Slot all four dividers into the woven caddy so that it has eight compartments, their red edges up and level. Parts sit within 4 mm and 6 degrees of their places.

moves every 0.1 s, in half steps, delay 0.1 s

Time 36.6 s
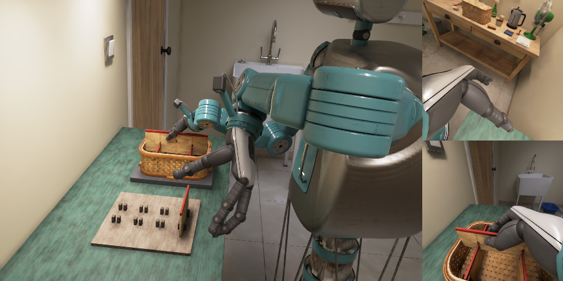C523 R478622543433573512519501598000t515538624i522551625m505554625e566616540 L504580380425562476445462574096t515512623i521394624m504394625e545529347

R498510500
R498512500
R500512500
R500510500
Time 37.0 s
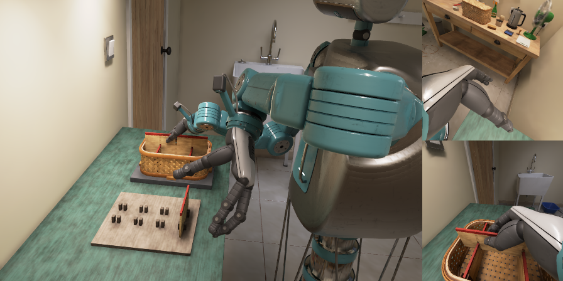C523 R478624543433573512519501598000t515538624i522551625m505554625e567616539 L504580380425562476445462574096t515512623i521394624m504394625e545529347

R500512500
R500512500
R500512500
R500512500
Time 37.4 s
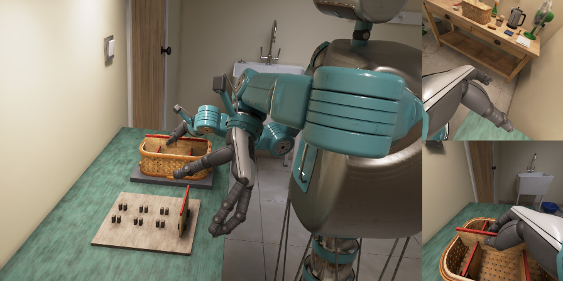C523 R478626543433573512519501598000t515538624i522551625m505554625e568616539 L504580380425562476445462574096t515512623i521394624m504394625e545529347

R500512500
R500512500
R500512500
R500512500
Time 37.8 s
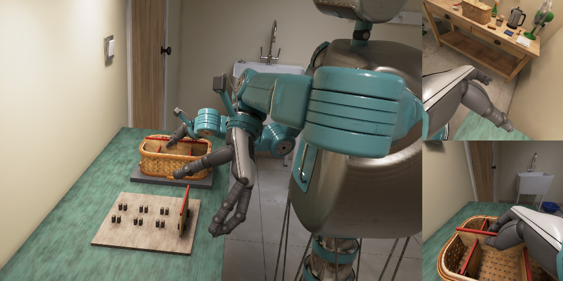C523 R478628543433573512519501598000t516538624i522551625m505554625e569617539 L504580380425562476445462574096t515512623i521394624m504394625e545529347

R498512500
R498512500
R500512500
R500512500
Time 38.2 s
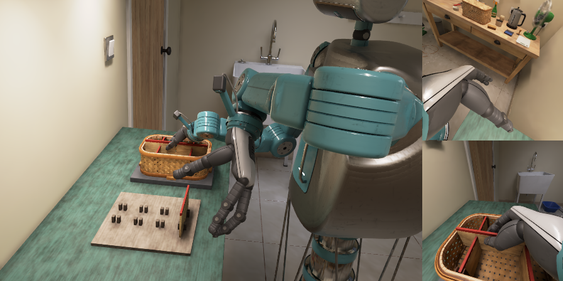C523 R478631543433573512519501598000t515538624i522552625m505554625e570617539 L504580380425562476445462574096t515512623i521394624m504394625e545529347

R500512500e501498506
R500510500
R500510502
R500512502
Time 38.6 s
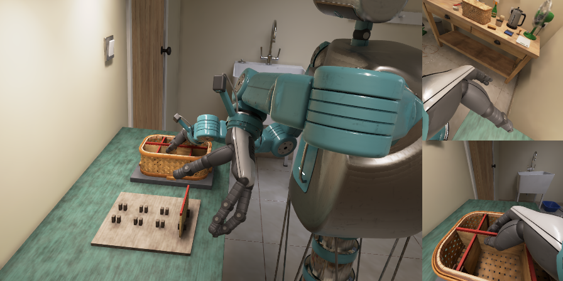C523 R478633543433573512519501598000t515538624i522552625m505554625e570617540 L504580380425562476445462574096t515512623i521394624m504394625e545529347

R498512500
R498510500
R500510500
R500500502
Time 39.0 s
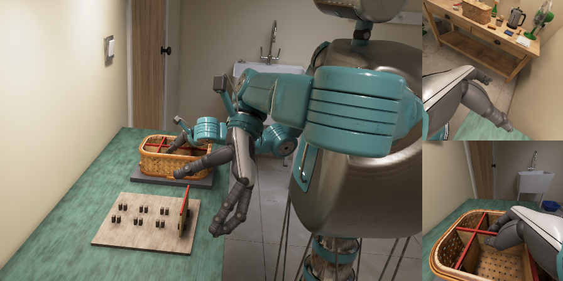C523 R478634543432573512519501598000t516538624i522552625m505554625e570617539 L504580380425562476445462574096t515512623i521394624m504394625e545529347

hold
hold
hold
hold
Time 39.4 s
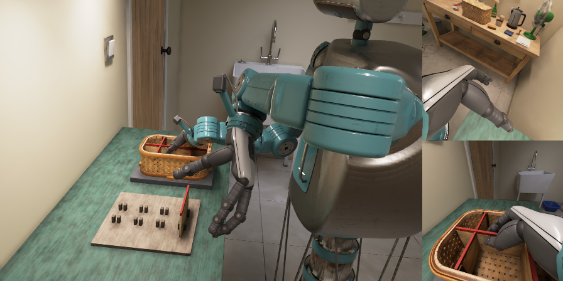C523 R478634543433573512519501598000t516538624i522552625m505554625e570617539 L504580380425562476445462574096t515512623i521394624m504394625e545529347

hold
R498498500t501509497i499492497m500498499
R498494500t500501500i500499500m500499500
R498490500t500499500i500501500m500501500
R500484500t500499500i500501500m500502500
R500470500t501498500i500502500m500503500
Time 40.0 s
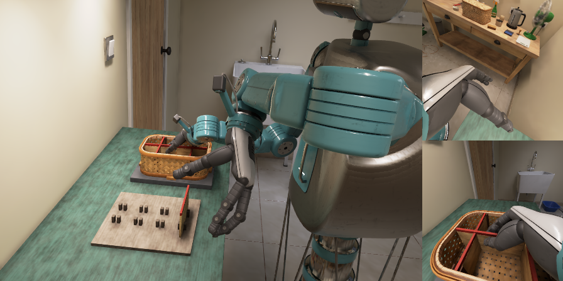C523 R478632543433573512519501598004t515535625i522553626m505556625e570617539 L504580380425562476445462574096t515512623i521394624m504394625e545529347

R500458498500498500500t501498500i500503500m500503500
R503454488500490500500t500493500i500510500m500507500
R507454475500480498500t500493500i500511500m500508500
R511464463502472498500
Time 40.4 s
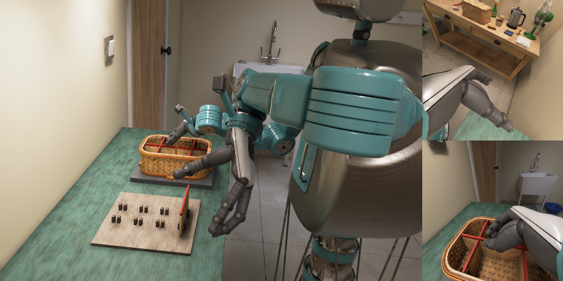C523 R479623540432573507511501599017t515530625i522561626m505562625e569616540 L504580380425562476445462574096t515512623i521394624m504394625e545529347

R511476457502468498500i499504500e514500520
R514486453502464498500e517502524
R514492451500462498500e519502523
R514496449500462498500
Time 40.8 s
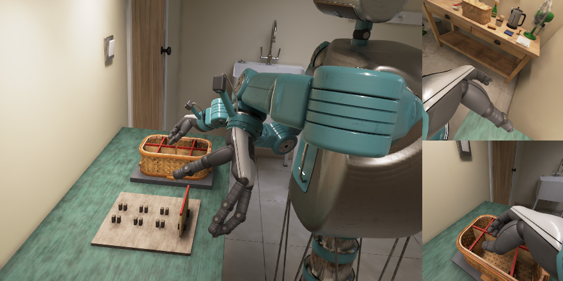C523 R481619530434574491485499599023t516528625i521565626m505565626e572617544 L504581380425562476445462574096t515512623i521394624m504394625e545529347

R512498451500464500500
R512502451500462498500
R512500451502462498500
R512500451502462498500
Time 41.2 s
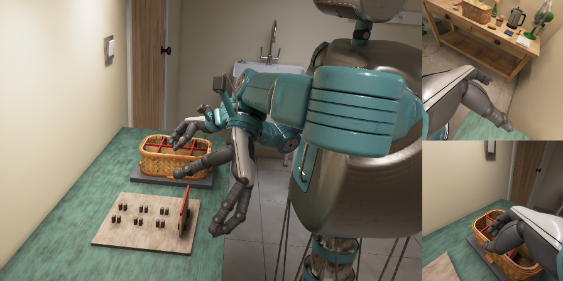C523 R484619518439575474459498591023t516528625i521565626m505565626e576617548 L504580380425562476445462574096t515512623i521394624m504394625e545529347

R512502451500464498500e505494525
R512502451500464498500
R510502453502462498500
R510502451500462498500
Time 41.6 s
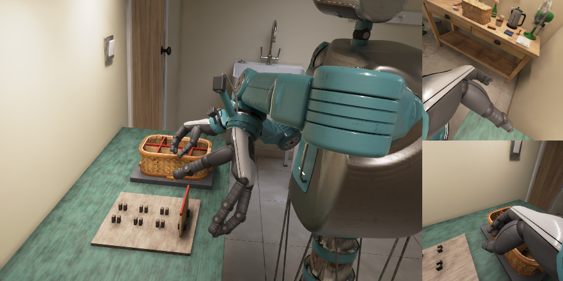C523 R488619506451577458433498574023t516528625i521565626m505565626e576616553 L504580380425562476445462574096t515512623i521394624m504394625e545529347

R510502451500462498500
R510502449500462498500
R510502451500462498500
R510502451500464498500e483486520
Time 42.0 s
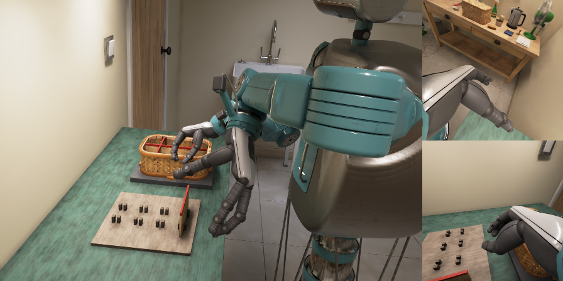C523 R490620496464577448417499555023t516528625i521565626m505565626e575614556 L504580380425562476445462574096t515512623i521394624m504394625e545529347

R510502451502464498500
R510504455502466500500
R509504459500470500500
R506504465500474498500
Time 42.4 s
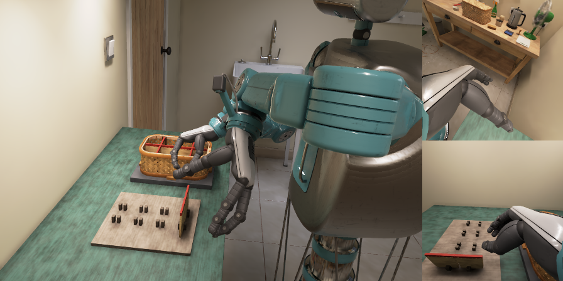C523 R493621486478578442406499533023t516528625i521565626m505565626e571612558 L504580380425562476445462574096t515512623i521394624m504394625e544529347

R506506468500476498500
R506506470500478498500
R506508470500480498500
R505510472500480500500
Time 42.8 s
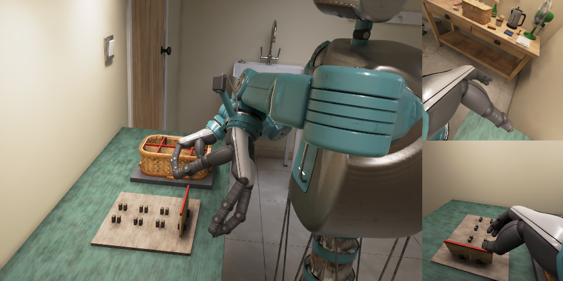C523 R495622479490579439401500517023t516528625i521565626m505565626e568610558 L504580380425562476445462574096t515512623i521394624m504394625e544529347

R505514476500482500500
R502514484500488500500
R501512490500494500500
R500508496
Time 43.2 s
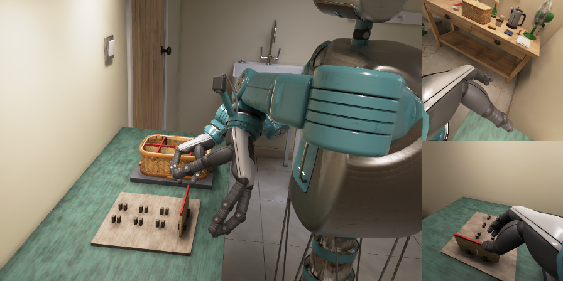C523 R496625475495579439400500507023t516528625i521565626m505565626e566610558 L504580380425562476445462574096t515512623i521394624m504394625e544529347

hold
hold
hold
R500506498
R501514494
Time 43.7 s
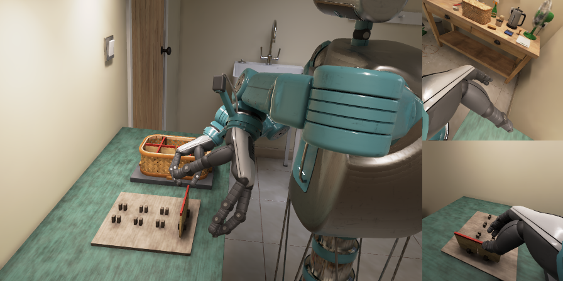C523 R496626475495579439400500507023t516528625i521565626m505565626e567610558 L504580380425562476445462574096t515512623i521394624m504394625e545529347

R501526488
R502538486t500505500i500496500m499497500
R502540486498500500500t500507500i500494500m499494500
R499536490t499507500i500494500
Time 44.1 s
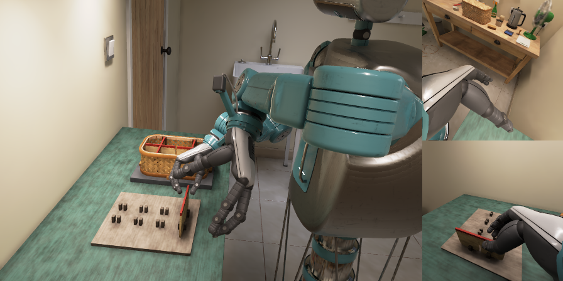C523 R496633472496579438400500507016t516531625i521562626m504563626e569612555 L504580380425562476445462574096t515512623i521394624m504394625e545529347

R499528492t499506500i500494500m500494500
R501518494t500506500i500494500m500494500
R500508498t500506500i500493500m500494500
Rt500506499i500493499m500494499
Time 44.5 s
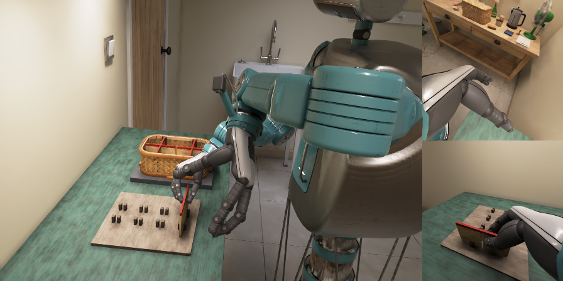C523 R496637471496578438400500507003t515538625i521556626m504556626e570613554 L504580380425562476445462574096t515512623i521394624m504394625e545529347

Ri500496498m500498499
Rt501510496i500494497m501498498
Rt501515494i499492496m501497497
Rt501515494i499491496m501496497
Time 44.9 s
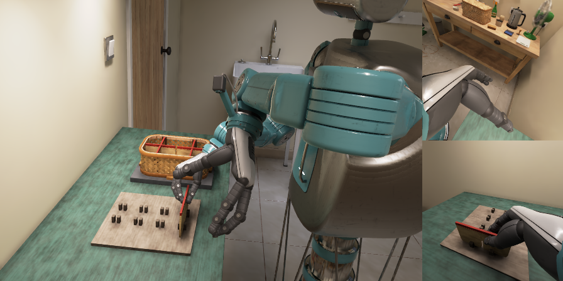C523 R496637471496578438400500507001t515539625i521554626m504555625e570613554 L504580380425562476445462574096t515512623i521394624m504394625e545529347

Rt501514495m500495498
hold
R500498500
R500490500e489496505
R500478500
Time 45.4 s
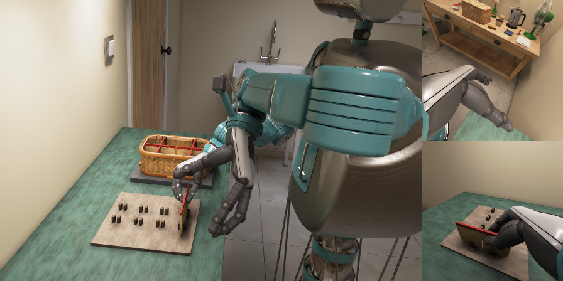C523 R496636471496578438400500507000t515539624i521554625m504555625e569613554 L504580380425562476445462574096t515512623i521394624m504394625e545529347

R500460500
R498440500
R498418498
R500404504
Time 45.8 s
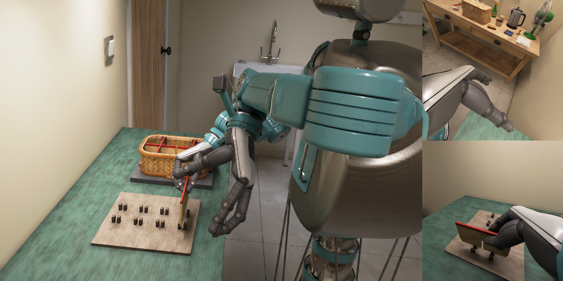C523 R496624471495578438400500507000t515539624i521554625m504555625e565611554 L504580380425562476445462574096t515512623i521394624m504394625e545529347

R497402524
R492410547e465462536
R489434575
R486458595500498502500
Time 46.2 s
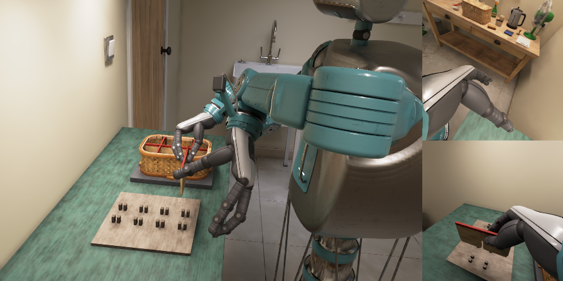C523 R494606481495578438400500507000t515539624i521554625m504555625e559604561 L504580380425562476445462574096t515512623i521394624m504394625e545529347

R485478605
R484490609
R484498609502500502500
R482500609
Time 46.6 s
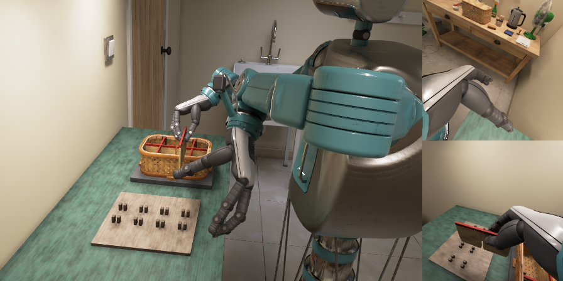C523 R491603504495579438400498506000t515539624i521554625m504555625e567596578 L504580380425562476445462574096t515512623i521394624m504394625e545529347

R482500609500500502500
R484500609
R485500605500500502500
R486502597
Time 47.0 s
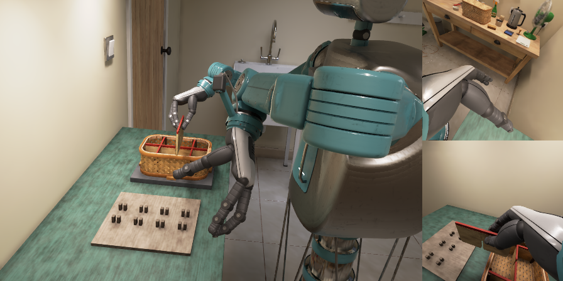C523 R487602527494578438400497506000t515539624i521554625m504555625e576587589 L504580380425562476445462574096t515512623i521394624m504394625e545529347

R488504581502500502500
R490506565
R491510553
R494514546
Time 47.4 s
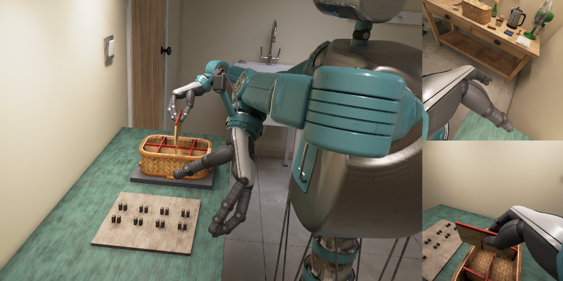C523 R485604542493579439400496506000t515539624i521554625m504555625e580583593 L504580380425562476445462574096t515512623i521394624m504394625e545529347

R495520538
R497526528
R498524514
R500518504
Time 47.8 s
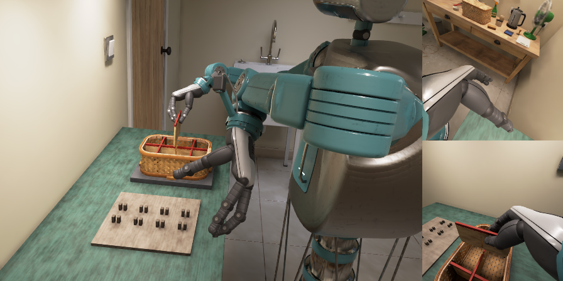C523 R484609548493579439400496506000t515539624i521554625m504555625e582583593 L504580380425562476445462574096t515512623i521394624m504394625e545529347

R498510500500498502500
hold
R500502500500500500500
hold
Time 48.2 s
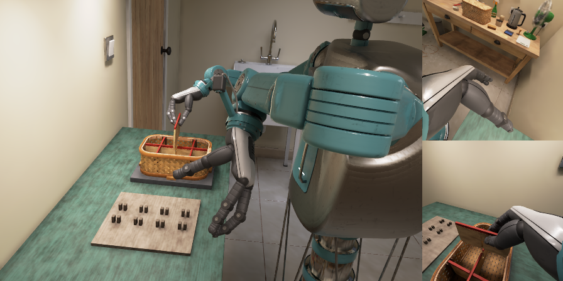C523 R484610548493579439400495506000t515539624i521554625m504555625e582584593 L504580380425562476445462574096t515512623i521394624m504394625e545529347

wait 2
R500504500498502498500
R500508500
R500516500498502498500
R500522500498502498500
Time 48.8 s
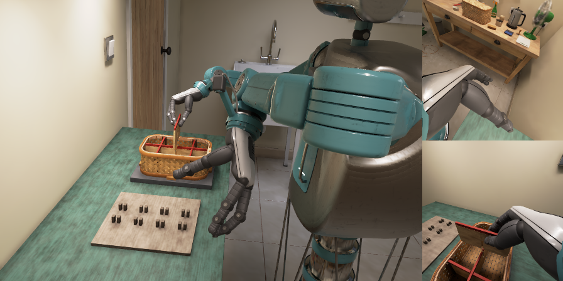C523 R484611548493578438400496507000t515539624i521554625m504555625e582584592 L504580380425562476445462574096t515512623i521394624m504394625e545529347

R500526500
R498524500
R498520500
R500514500
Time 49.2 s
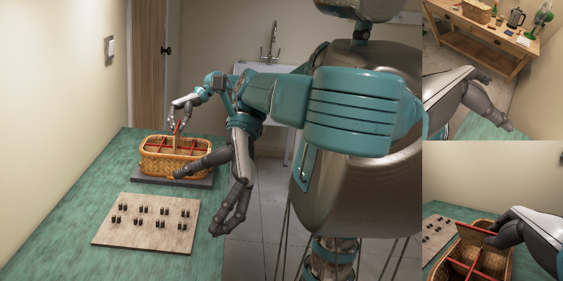C523 R484616548493578437400497507000t515539624i521554625m504555625e582586591 L504580380425562476445462574096t515512623i521394624m504394625e545529347

R502510500
hold
hold
hold
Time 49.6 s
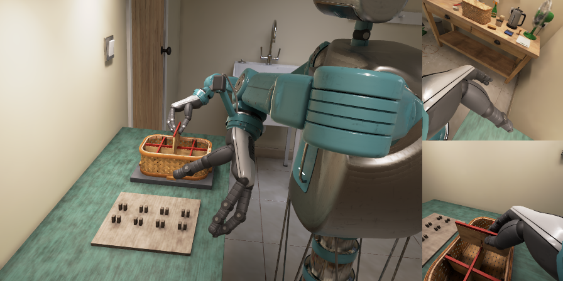C523 R484618548493578438400497507000t515539624i521554625m504555625e582587591 L504580380425562476445462574096t515512623i521394624m504394625e545529347

R500504500502500498500t503516494i499489496m500494497
R500506498t503517493
R498508498502498498500
R500512498502498498500
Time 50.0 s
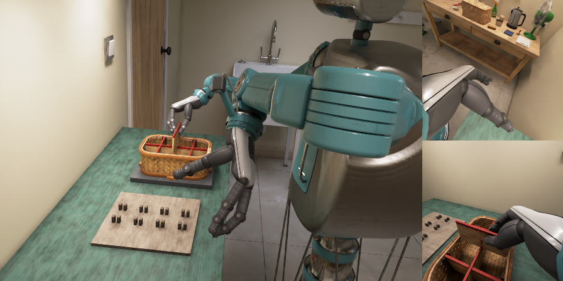C523 R484619548494579438400498507000t516540624i521554626m503554625e582587591 L504580380425562476445462574096t515512623i521394624m504394625e545529347

R500512500i499488495
R500514500
R500514498
R500514498
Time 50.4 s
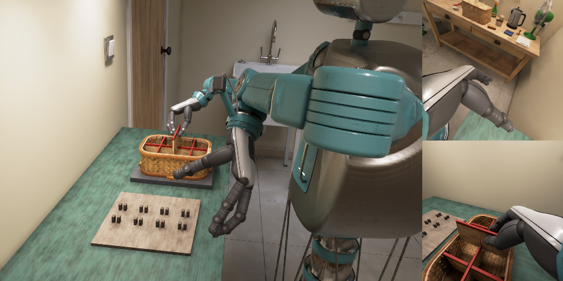C523 R484621548495579439400498506000t516540624i520554625m503554625e582588590 L504580380425562476445462574096t515512623i521394624m504394625e545529347

R500512500
R500512500
R500514500
R500514500
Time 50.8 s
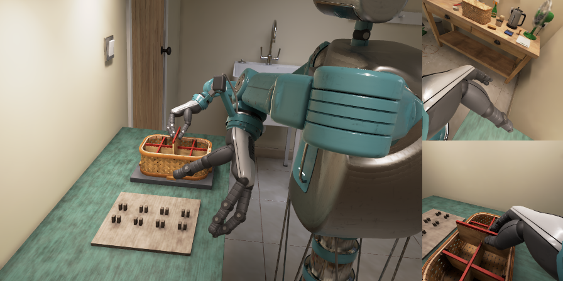C523 R484623548495579439400498506000t516540624i520554625m503554625e582589590 L504580380425562476445462574096t515512623i521394624m504394625e545529347

R500514500
R500514500t501517494
R500514500
R500514500
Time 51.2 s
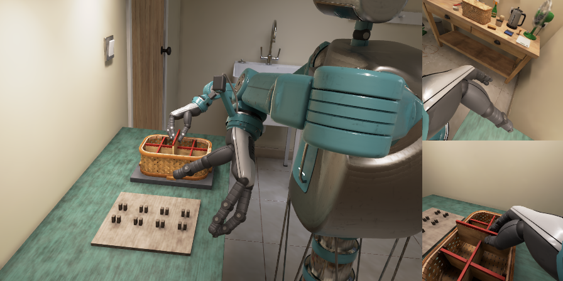C523 R484625548494579439400498507000t516540624i520554625m503554625e582589589 L504580380425562476445462574096t515512623i521394624m504394625e545529347

R502518498
R500516500
R500514500
R500512500
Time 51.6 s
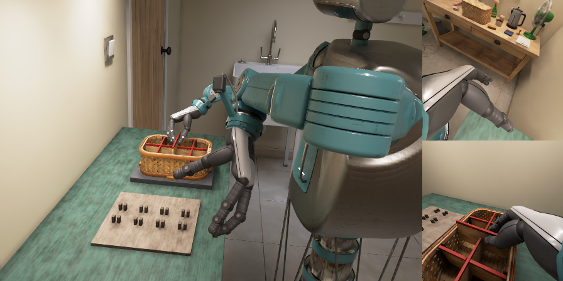C523 R484628548495579439400499506000t515540624i520554625m503554625e582591588 L504580380425562476445462574096t515512623i521394624m504394625e545529347

R500512500
R500512500
R500512500
R500514500
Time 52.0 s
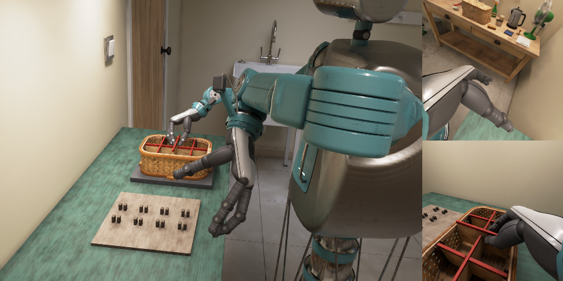C523 R484630548495579439400498506000t515540624i520554625m503554625e582592587 L504580380425562476445462574096t515512623i521394624m504394625e545529347

R500514500
R500514500
R500514500
R500516500
